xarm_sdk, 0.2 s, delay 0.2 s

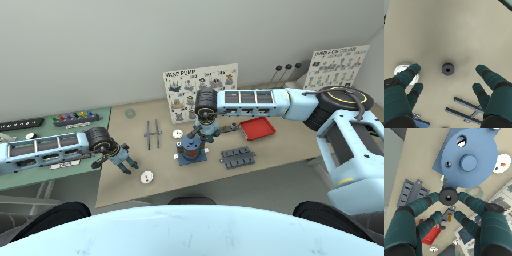R 410 -64 951, 9 -10 -99, 73 69 0, 27, tips 19 -21 131, 19 23 131, -19 18 131, -19 -18 131. L 321 308 849, 0 0 -100, 75 66 0, 89, tips 18 53 131, 19 -52 131, -19 -52 131, -19 52 132. Base. Head 0 57. Camera 123 2 1448, 54 0 -84, 0 -100 0
right.set_servo_cartesian([409.9, -64.1, 951.4, -179.9, 7.9, 133.4])
right.set_gripper_position(207)
right.move_thumb(18.6, -20.5, 131.2)
right.move_index(18.6, 22.9, 131.2)
right.move_middle(-18.6, 18.1, 130.7)
right.move_ring(-18.6, -18.0, 130.7)
left.set_servo_cartesian([321.3, 307.9, 848.9, -180.0, 0.3, 131.4])
left.set_gripper_position(676)
left.move_thumb(18.4, 52.6, 130.8)
left.move_index(18.6, -52.5, 131.4)
left.move_middle(-18.6, -52.1, 131.5)
left.move_ring(-18.6, 52.1, 131.5)
base.move(0.0, 0.0, 0.0)
head.move(-0.1, 57.0)

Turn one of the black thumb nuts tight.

right.set_servo_cartesian([391.9, -68.0, 951.8, -180.2, 8.0, 70.0])
right.set_gripper_position(69)
right.move_thumb(18.5, -9.0, 126.8)
right.move_index(18.6, 4.2, 124.1)
right.move_middle(-18.6, 1.2, 124.0)
right.move_ring(-18.6, -1.1, 124.0)
left.set_servo_cartesian([321.4, 307.8, 848.9, -180.1, 0.2, 131.4])
left.move_index(18.6, -52.5, 131.3)
left.move_middle(-18.6, -51.9, 131.5)
left.move_ring(-18.6, 52.5, 131.5)
base.move(-0.1, -0.2, 0.0)
head.move(-0.2, 57.1)
